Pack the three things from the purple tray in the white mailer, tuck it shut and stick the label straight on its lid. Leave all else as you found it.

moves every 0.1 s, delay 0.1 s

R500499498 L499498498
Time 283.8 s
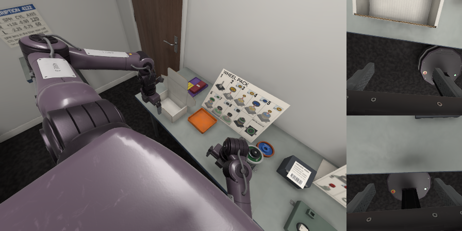C556 R556665290500600500570500429110e546625201 L472653368500600500570500429110e417551331 E545555

R499491498502500499500
R499478497504500497500
R498465496505500495500
R497456496507500494500 L499498497
R497452496508500493500
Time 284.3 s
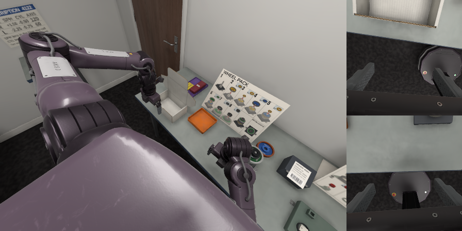C556 R555651289507599508570501429110e551625198 L472653368500600500570500429110e417549331 E545555

R498451495507500493500
R498456496506500494500
R498465497505500495500
R498478497503500497500
R499491498
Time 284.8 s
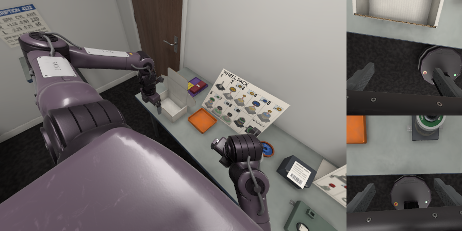C555 R554630288517597518570501429110e559624201 L472653368500600500570500429110e417549331 E545555

R500498498
hold
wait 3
R500499497
hold
hold
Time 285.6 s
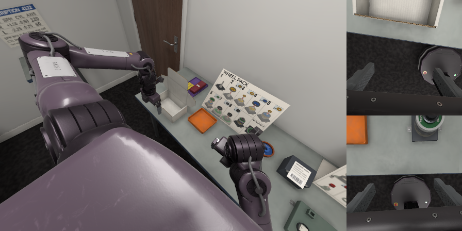C555 R554630288517597518570501429110e559624201 L472653368500600500570500429110e417549331 E545555

hold
B502501503
B507505510
B513509519
B520514528
B527519538
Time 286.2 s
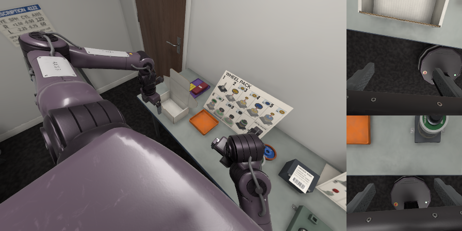C555 R554630289517597519570501429110e559624206 L471653369500600500570500429110e416549334 E545555

B532523546
B537527553
B541530559
R498499498501500499500 B544533565
B547535570
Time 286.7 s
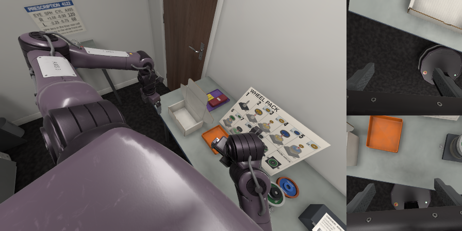C555 R554630288517597518570501429110e560624207 L471653369500600500570500429110e415549333 E545555

R499499498500500500500 B549537572
B550538574
B550539575
B550538574
B549537572
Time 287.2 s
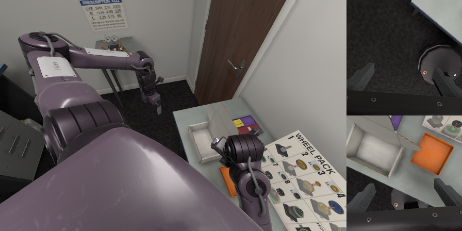C556 R554630288517597519570501429110e558624201 L471653368500600500570500429110e417550331 E545555

B547535569
B544533565
B540530559
B536527553
B532523546
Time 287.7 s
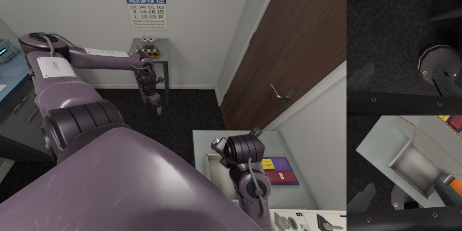C556 R554630287517597518570501429110e560624203 L472653368500600500570500429110e415550331 E545555

B526518537
B520513528
B513509519
B507504510
hold
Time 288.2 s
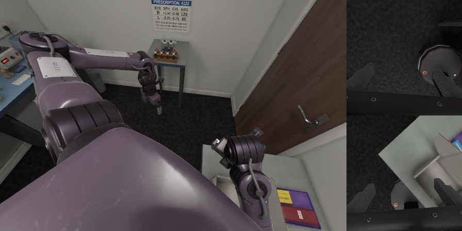C556 R554630286517597518570501429110e559624199 L472653367500600499570500429110e417550330 E545555

hold
hold
hold
hold
hold
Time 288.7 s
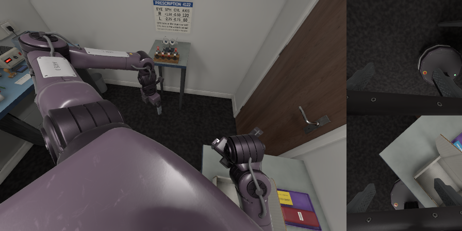C555 R554630288517597519570501429110e559624201 L472653368500600500570500429110e417550332 E545555

hold
hold
hold
E492500
E471499
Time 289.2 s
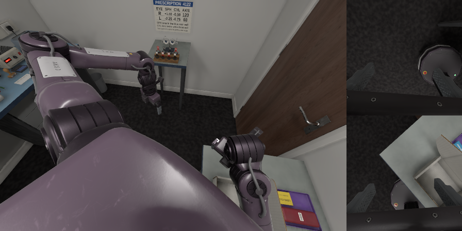C555 R554630287517597519570501429110e559624201 L472653368500600500570500429110e417549331 E545555

E441499
E409498
E381498
E361498
E351497
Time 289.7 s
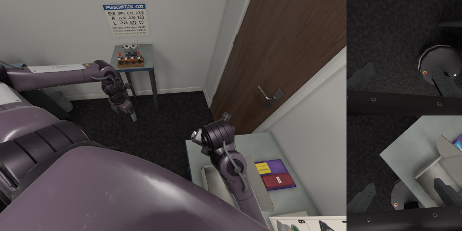C555 R532630302510597523590501457110e566624222 L427653350500600500590500457110e389550296 E526555

E351497
E361497
E381498
E410499
E444499
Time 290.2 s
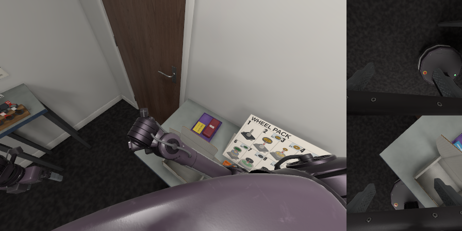C554 R474630303491597524595501532110e554624270 L365654263500600500595500532110e375550198 E481554

hold
hold
hold
hold
hold
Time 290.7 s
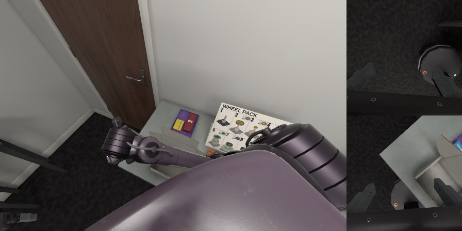C554 R460630296486597522587501550110e546624279 L362654236500600500586500550110e384550174 E470554

hold
R497495512505495500468
R493491525509491500500
R491491534512489501500
R491494539514489501500
R491495541514489501500
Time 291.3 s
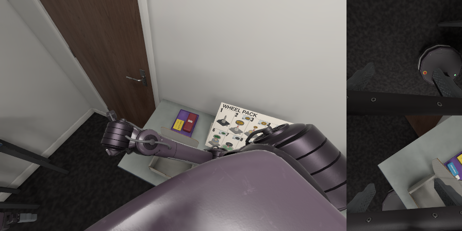C554 R456627310482592535578491562099e545622286 L362654236500600500586500550110e384550174 E470554

R492496542514489500500 L502498498
R493497543514488500500
R494498544514488500500
R496500544514488499500
R497501544513488498500
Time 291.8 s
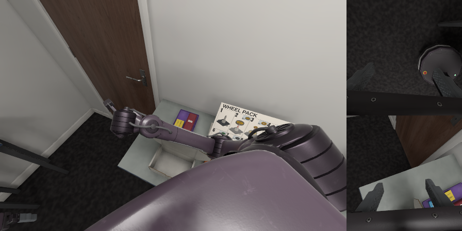C554 R451626334473580553562472573078e550618298 L362654236500600500586500550110e384550174 E470554

R499502545513487498500
R502503545512487497500
R505505544511487496500
R508508543510486495500
R511510542509485494500
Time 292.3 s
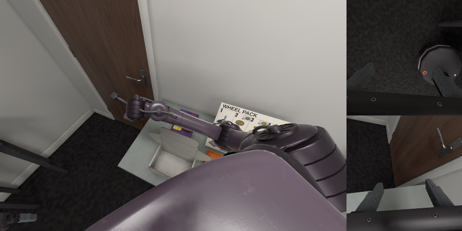C554 R451629356465571561542454578078e556613304 L362654236500600500586500550110e384550174 E470554

R515511540508485494500
R520513536506485493500
R524516532503485491500
R527518527501485490500e511490509
R530518523500485490500
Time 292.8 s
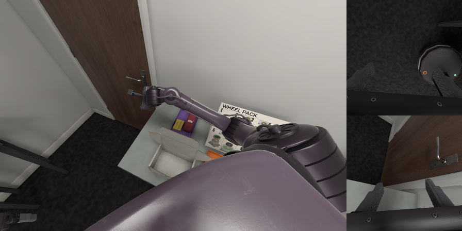C554 R462638378457571556507441580078e566607310 L361654235500600500586500550110e384550173 E470554

R533519518499486490500
R535520513497486490500
R537520509496486490500
R537520506495486490500
R537520502494487490500
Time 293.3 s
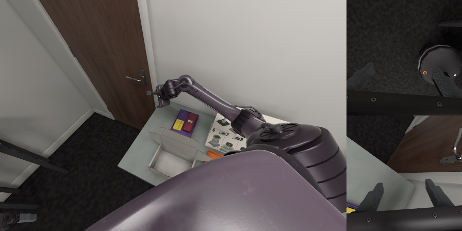C554 R481649385459582540474447581078e573601314 L361654235500600500586500550110e384550173 E470554

R538519499493487490500
R539519496493486490500
R539519494494486490500
R539520492494487490500
R538519491493487490500
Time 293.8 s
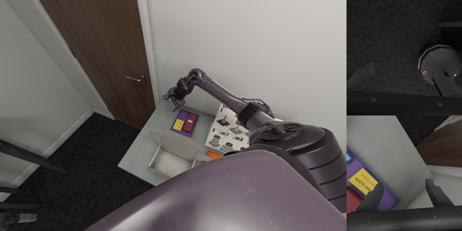C554 R499659383467592522447463576078e576596316 L361654235500600500586500550110e384550173 E470554

R538518490493486490500
R538518488494486490500
R536517487495486490500
R535517487496486489500
R533516487497486489500e500492506
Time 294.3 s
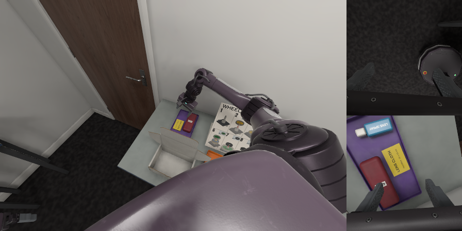C554 R519669377482598504423483562078e578592318 L361654235500600500586500550110e384550173 E470554

R530515488498486489500e501492505
R525513491499486490500
R519512493500487492500
R510507496501492495500
hold
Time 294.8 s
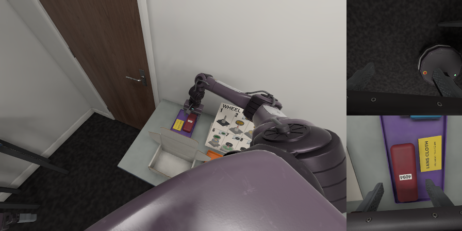C554 R533677373500600500408500540078e580589319 L361654235500600500586500550110e384550173 E470554

hold
hold
hold
R500499499
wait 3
R500509500
R499519502
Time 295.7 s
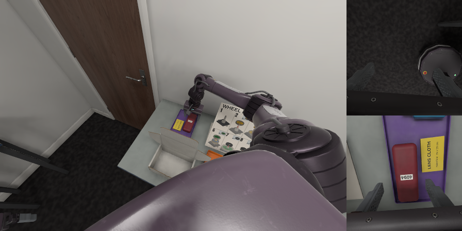C554 R532677373500600500408501540078e579589319 L361654235500600500586500550110e384550173 E470554

R499522503500500501500
R499521503
R501520501
R501518499
R501516499
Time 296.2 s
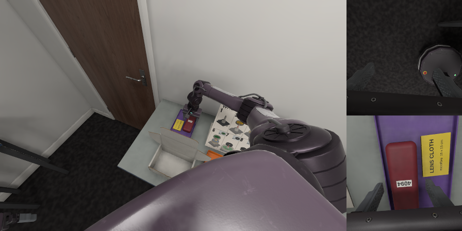C554 R532689374500600499408500540078e574593319 L361654235500600500586500550110e384550173 E470554

R500514499
R501508499
hold
hold
R501499500501500500467
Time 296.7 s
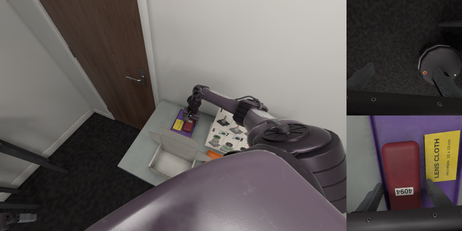C554 R532695374500600500408500540078e572594319 L361654235500600500586500550110e384550173 E470554

hold
R501499499500500500500
hold
hold
hold
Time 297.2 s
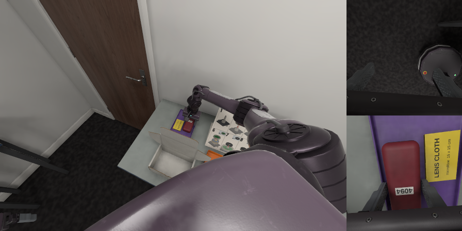C554 R532695374500600500408500540058e572594319 L361654235500600500586500550110e384550173 E470554

hold
hold
R501485499
R500470499
R500459498500498500500
R498453496499494500500
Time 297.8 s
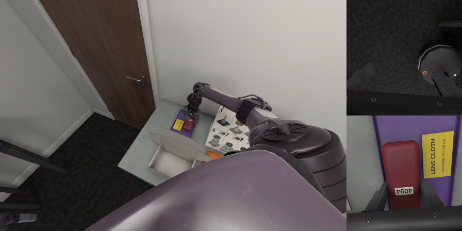C554 R531686374500600500408500539057e577591319 L361654235500600500586500550110e384550173 E470554

R494450493499490500500e509478509
R491450490499488499500e508472512
R488450487499485499500e506466515
R485450484499483500500e504459516
R484452481498483501500e502455515
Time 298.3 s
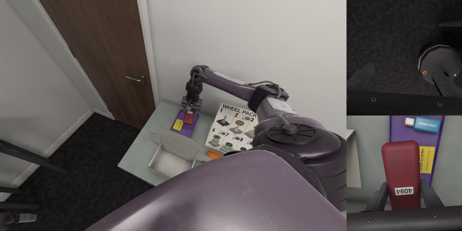C554 R526659369500600500402500518057e582574325 L361653235500600500586500550110e384550173 E470554

R483454479498482502500e501455512
R482455476498482502500e499460509
R481456474498482503500e497463507
R479459472498482504500e497469504
R478461470498482505500e497473502
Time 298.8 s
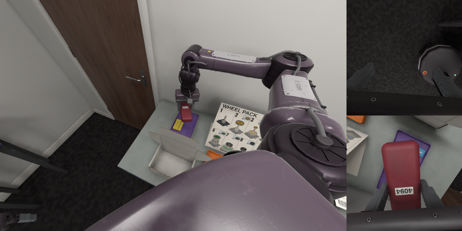C554 R517637359497600498401497488057e584556329 L361654235500600500586500550110e384550173 E470554

R477464467498482506500e497474501
R476467464498483507500e498475500
R475470461498484509500e499482498
R475474458498484510500 Le500500500
R476481455498485510500
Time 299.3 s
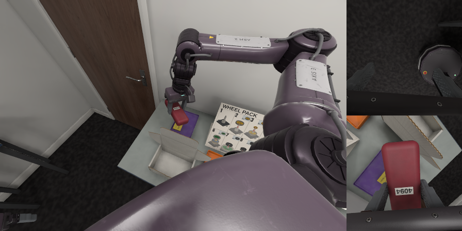C554 R502617338485599492413483454057e584542328 L361654235500600500586500550110e384550173 E470554

R477489453499487510500
R479499452500488510500
R481508452502489509500
R486518454503490508500
R491527457503492505500
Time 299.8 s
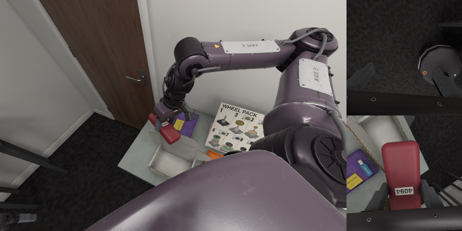C554 R490616312472595488430471435057e583545330 L361653235500600500586500550110e384550174 E470554

R496534462504492502500
R500540467505492499500e472514513
R504544473505492496500e466516511
R507546478506492494500e462519510
R510548483506491491500
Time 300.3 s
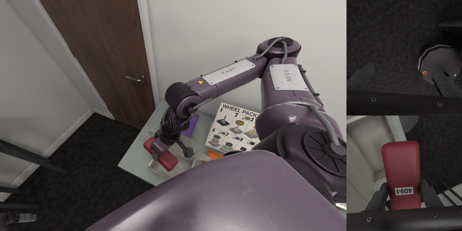C554 R489638294475596492441478423057e567554336 L361654235500600500586500550110e384550174 E470554

R513549488505491490500
R516550494505490489500
R518548499505489488500
R516538505503490490500
R512526509502493494500
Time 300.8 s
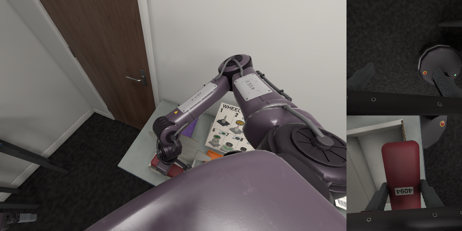C554 R496665290496600499454497411057e550567336 L362654236500600500586500550110e384550174 E470554

R508513507
R504503502500499500500
hold
hold
R503510505
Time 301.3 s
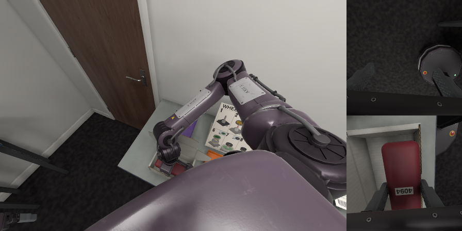C554 R498670293500600500459500409057e550568336 L361654236500600500586500550110e384550174 E470554

R505522509e503506498
R506532508500499500500e499511497
R504536505
R503535503
R502530502
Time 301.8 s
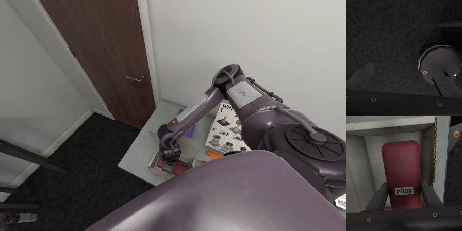C554 R500683296501600500460500409057e550573334 L361653235500600500586500550110e384550174 E470554

R502523501
R502515500501500501510
R502507499
hold
R501499500
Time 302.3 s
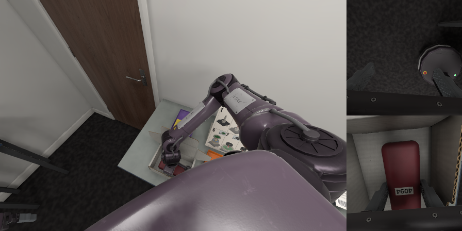C554 R500695297500600500459500409057e549579332 L361653236500600500586500550110e384550174 E470554

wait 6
R502500500
hold
hold
hold
R501485499
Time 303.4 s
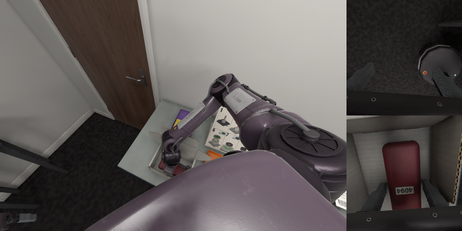C554 R500694297500600500460500409067e549579332 L361653236500600500586500550110e384550174 E470554

R500470498
R499460497500501500500
R499455495500501499540
R496453496500502499540e496476507
R491453498500504500540e493476506
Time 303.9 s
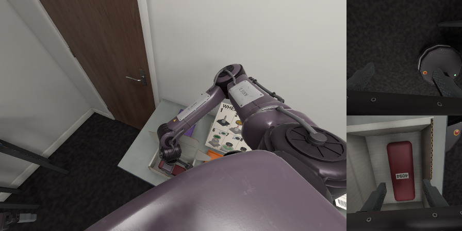C554 R499673295500600500458500409067e551569336 L361653236500600500586500550110e384550174 E470554

R481456500501508500540e484479505
R472460502501511500540e475481503
R465464505502513501529e466473501
R462467508502514501500e463466499
R462470514501515501500e469467496
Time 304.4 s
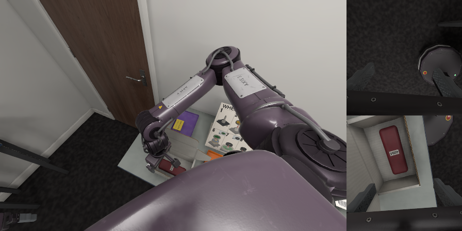C554 R485654297499600503442502418110e541559337 L361654235500600500586500550110e384550174 E470554

R463472519500515501500e480477496
R467475526499516502500e489480497
R472479533497517502500e494479497
R481485539496517502500e503488500
R491491542495517501500e510498502
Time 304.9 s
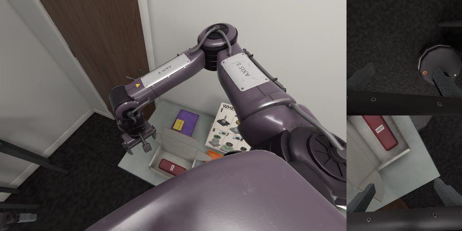C554 R466639314497600500418498443110e533543336 L362654236500600500586500550110e384550174 E470554

R503498544493516500500e514503503
R512503545492516500500
R520508542492516500500
R527512539492516499500
R532515536492515498500
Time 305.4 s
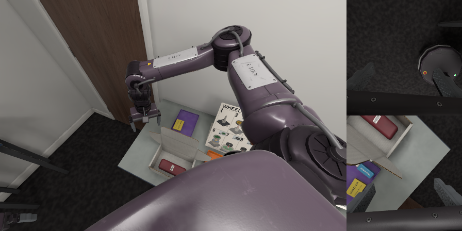C554 R472642337496599486404492472110e544547337 L362654235500600500586500550110e384550174 E470554

R534517532493515498500
R536520528493516498500
R538522524493516498500
R539525519494516498500
R539527515495517498500
